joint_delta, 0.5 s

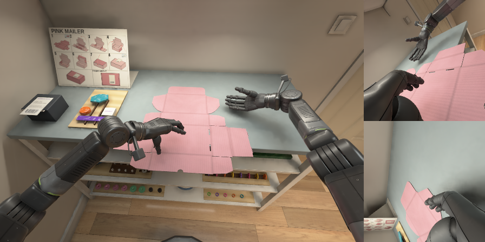R joints 62 26 -42 30 119 -64 58, 684 -203 962, 17 97 18, 54 6 -84, 96, tips 15 -12 123, 21 106 124, 4 106 126, -13 107 122, -28 104 102. L joints 31 36 -38 114 57 -54 -4, 448 57 913, 15 -31 -94, -59 74 -33, 96, tips 15 12 123, 21 -106 124, 4 -106 125, -13 -107 122, -28 -104 102. Torso joints 317. Base. Head 2 45. Camera 86 2 1409, 69 3 -73, 4 -100 0

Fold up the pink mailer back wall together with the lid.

R508454544406541497503500t500500500i500500500m500500500r500500500l500500500 Lt500500500i500500500 B500500500 E499499
